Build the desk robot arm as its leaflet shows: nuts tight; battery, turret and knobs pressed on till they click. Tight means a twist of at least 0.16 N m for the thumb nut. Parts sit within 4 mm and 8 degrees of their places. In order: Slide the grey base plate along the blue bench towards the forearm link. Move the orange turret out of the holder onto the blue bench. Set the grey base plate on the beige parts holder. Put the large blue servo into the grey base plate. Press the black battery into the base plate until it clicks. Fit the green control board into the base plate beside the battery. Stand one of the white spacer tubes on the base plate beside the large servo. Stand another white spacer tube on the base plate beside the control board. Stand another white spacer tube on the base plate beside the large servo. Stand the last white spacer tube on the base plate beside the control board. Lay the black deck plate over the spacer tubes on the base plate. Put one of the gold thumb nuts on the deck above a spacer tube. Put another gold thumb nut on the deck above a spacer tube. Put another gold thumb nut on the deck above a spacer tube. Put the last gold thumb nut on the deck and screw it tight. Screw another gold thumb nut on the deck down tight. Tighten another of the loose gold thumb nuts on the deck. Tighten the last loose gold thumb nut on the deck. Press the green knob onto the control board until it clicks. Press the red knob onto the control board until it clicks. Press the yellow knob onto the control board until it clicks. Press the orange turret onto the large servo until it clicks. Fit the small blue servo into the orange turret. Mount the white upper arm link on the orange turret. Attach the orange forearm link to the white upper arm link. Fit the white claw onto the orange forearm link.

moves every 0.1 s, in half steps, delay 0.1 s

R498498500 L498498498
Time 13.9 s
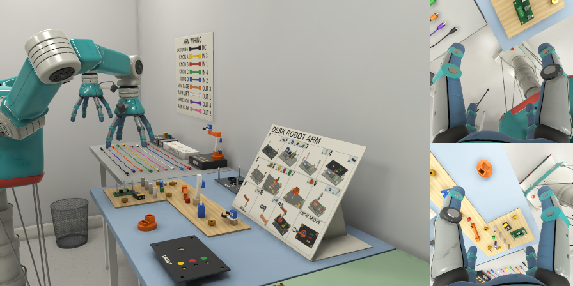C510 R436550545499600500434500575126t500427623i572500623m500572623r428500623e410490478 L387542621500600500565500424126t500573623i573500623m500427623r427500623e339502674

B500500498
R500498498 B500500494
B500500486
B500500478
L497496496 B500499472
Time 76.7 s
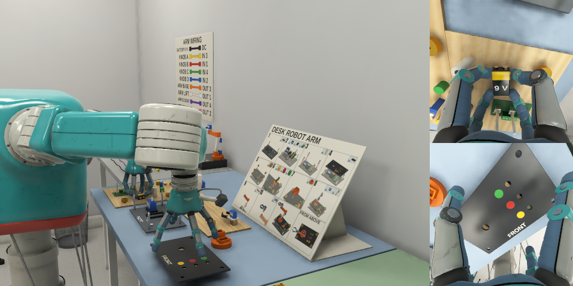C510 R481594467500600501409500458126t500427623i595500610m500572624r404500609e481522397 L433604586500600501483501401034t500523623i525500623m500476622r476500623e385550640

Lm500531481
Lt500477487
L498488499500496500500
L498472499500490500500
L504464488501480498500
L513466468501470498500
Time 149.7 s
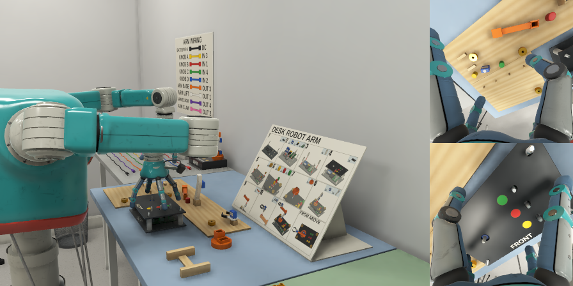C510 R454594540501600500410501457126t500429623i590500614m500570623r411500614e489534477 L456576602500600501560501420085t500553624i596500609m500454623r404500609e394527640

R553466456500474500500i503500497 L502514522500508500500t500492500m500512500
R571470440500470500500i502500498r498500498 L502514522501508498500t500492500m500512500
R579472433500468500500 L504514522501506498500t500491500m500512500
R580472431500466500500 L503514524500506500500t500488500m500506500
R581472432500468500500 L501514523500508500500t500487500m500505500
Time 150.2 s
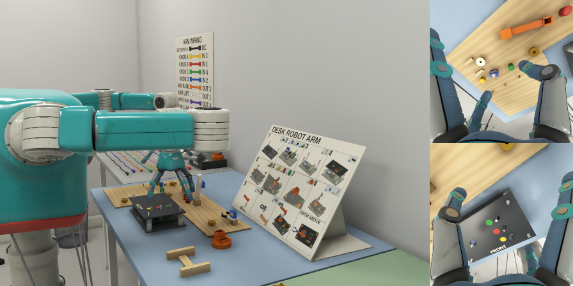C510 R469585528501600500422501437126t500430624i595500609m500570623r404500609e495528460 L457581608500600501555501417056t500540624i596500609m500471624r404500609e392529641

R581472432500468500500 L502514522500508500500t500488500
R581472432500468500500 L503512520500506500500t500494498m500511496
R581472432500466500500 L502512517500506500500t500496500m500501500
R578472435500468500500 L502510517500506500500t500498500m500499500
R571474440498470499500 L500510516
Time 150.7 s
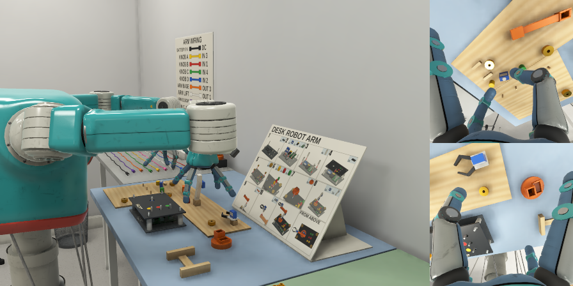C510 R492579510500600501445501416126t500430624i596500609m500570623r404500608e496524437 L458586614500600501549501413033t500526623i596500609m500480622r404500609e390531641

R561478449498476499500 L500510516501504498500
R549482460500480500500 L501508514501506498500
R533486472501486498500 L501506512
R519490481501492498500 L501506512500504500500
R509494491500496500500 L501506512
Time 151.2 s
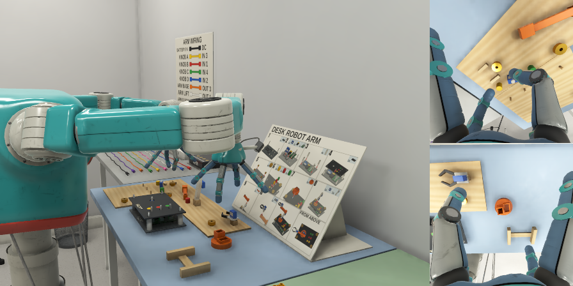C510 R507574498500600501464501407126t500430624i596500609m500570623r404500608e494521425 L459589619500600501546501411035t500524623i596500609m500476623r404500609e390532642

R502496496 L500504509500504500500
L499504506
L499502506500502500500
L500502504
L500500504
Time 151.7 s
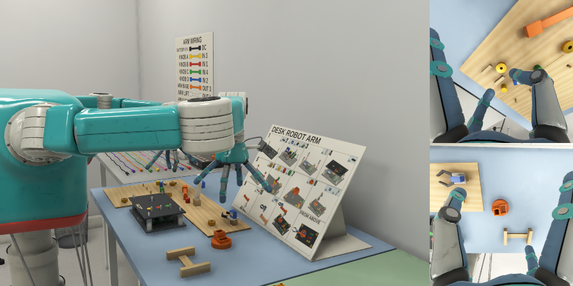C510 R508573496500600501466501406126t500430624i596500609m500570623r404500608e494521425 L459591621500600501543501410035t500524623i596500609m500476623r404500609e389533642

L501500503500502500500
L499498502
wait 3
Ri499500501m500501500r501500501
Rt500499500i494500505r506500506
Rt500498500i486500510m500502500r515500511
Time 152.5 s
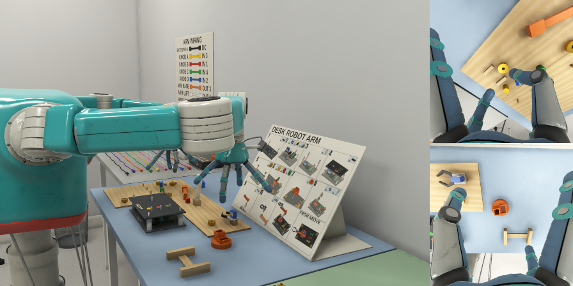C510 R508573496500600501466501406126t500430624i596500609m500570623r404500608e494521425 L459591622500600501542501409035t500524623i596500609m500476623r404500609e389533642

Ri480500513m500502500r520500513
Ri482500510r518500510
Rt500499500
hold
hold
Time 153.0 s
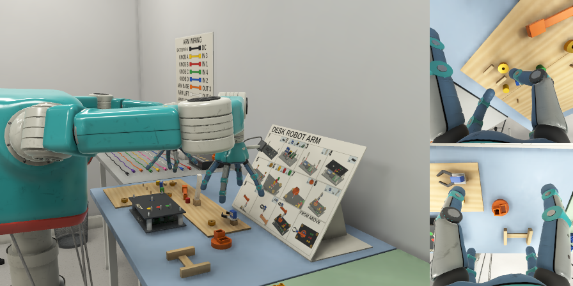C510 R508573496500600501466501406126t500427623i575500622m500573623r425500622e494521425 L459591622500600501542501409035t500524623i596500609m500476623r404500609e389533642

hold
L498516499
L499536497
L499548497
L499550497t500496500m500504500
L497542496t500495500m500505500
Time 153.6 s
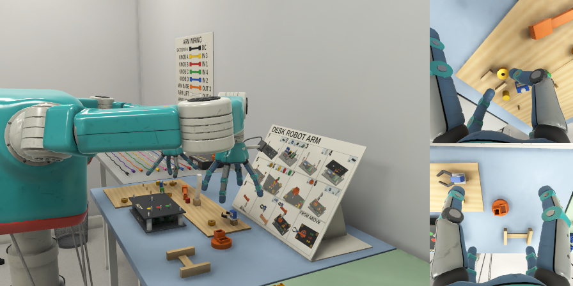C510 R508573496500600501466501406126t500427624i573500623m500573623r427500623e494521425 L459598622500600501542500409035t500524623i596500609m500476623r404500609e390536641

L496526498t500495500
L497510501t500495500m500505500
L500500500t500495500m500505500
Lt500495500m500505500
Lt500495500m500505500
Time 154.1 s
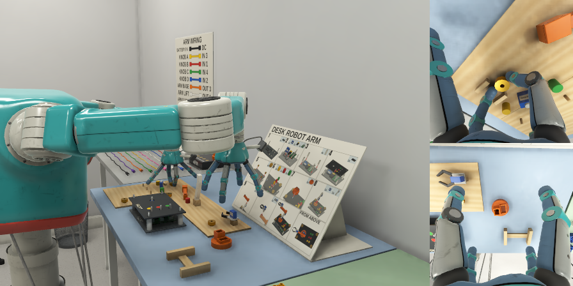C510 R508573496500600501466501406126t500427624i573500623m500573623r427500623e494521425 L459605621500600501542501409022t500517623i596500609m500482623r404500609e390540641

Lt500497498m500504498
Lt500493496i498500501m500510495r502500501
Lt500489493i495500504m500517490r504500504
Lt500488493i495500504m500518490r505500504
Rt500504500i495500501m500496500r505500501 L498494499t500488494i495500504r505500504
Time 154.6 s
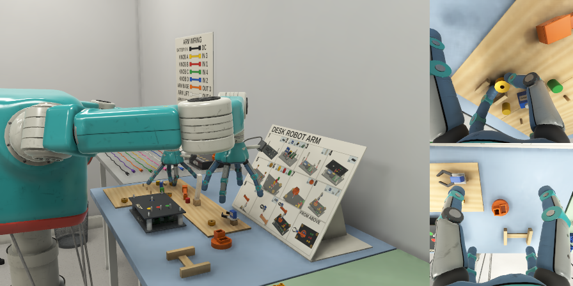C510 R508573496500600501466501406126t500427624i573500623m500573623r427500623e494521425 L459605621500600501542501409017t500515623i594500610m500484623r406500610e390540641

Rt500512500i487500501m500488500r513500501 L498480499500498500500i495500504r505500504
Ri488500500 L497464496500494500500i495500504r505500504
Rt500509499i490500499m500490499r510500499 L498448487500490500500i494500504r506500504
Rt500506499i491500499m500490499r509500499 L496440473500484500500
Rt500506500i489500500m500489500r510500500 L494452443500482500500i494500504
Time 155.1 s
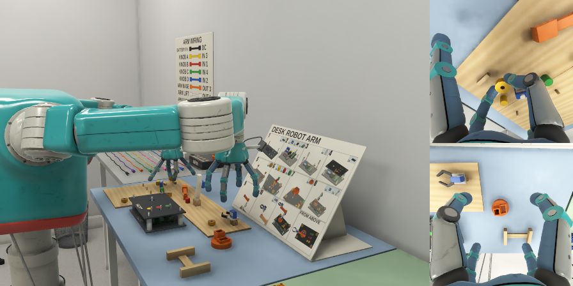C510 R508573496500600501466501406108t500439624i560500624m500560623r440500624e494521425 L459598620500600500546500411016t500514622i587500616m500485622r413500616e390537641

Rt500506500i488500500m500488500r512500500 L493470415500482500500i494500503r504500503
Rt500506500i488500500m500487500r512500500 L493482399500482500500i495500503r505500503
Rt500507500i489500500m500489500r511500500 L492488396500480500500r504500502
Rt500508500i495500500m500495500r505500500 L492492396500480500500i497500501r500500499
Rt500508500i496500500m500497500r504500500 L492490396500480500500r500500499
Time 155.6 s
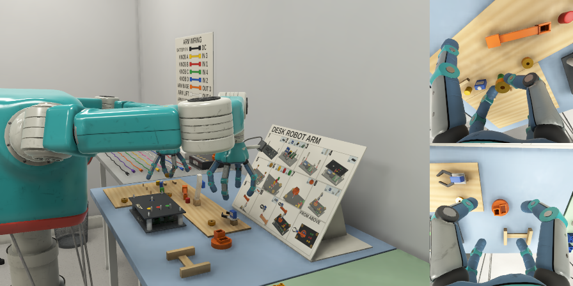C510 R508573496500600501466501406082t500448623i544500623m500544623r455500623e494521425 L458591598500600501561500421016t500514622i580500620m500485622r420500620e397535638

Rt500509500 L491490393500480500500r502500501
Rt500501500i492500499m500493499r508500499 L491490393500482500500i498500501r505500502
Rt500509498i482500496m500481496r519500496 L492490396500482500500
Rt500504499i496500499m500496499r504500499 L492490396500480500500
Rt500502500i505500501m500505501r495500501 L492490396500480500500
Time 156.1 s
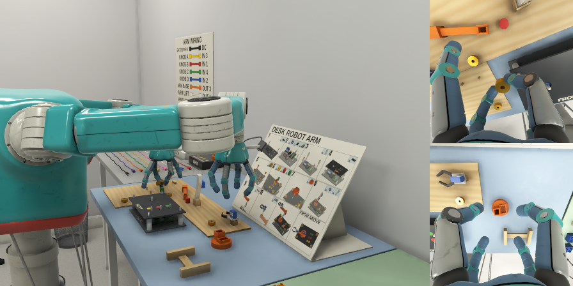C510 R508573496500600501466501406064t500458623i535500622m500535622r465500622e494521425 L456589570500600501574501433016t500514622i576500622m500485622r424500621e412538627

Ri510500502 L492492396498480499500
L491490393498480499500
L492490396500480500500
L492490396500480500500
L492490396500482500500
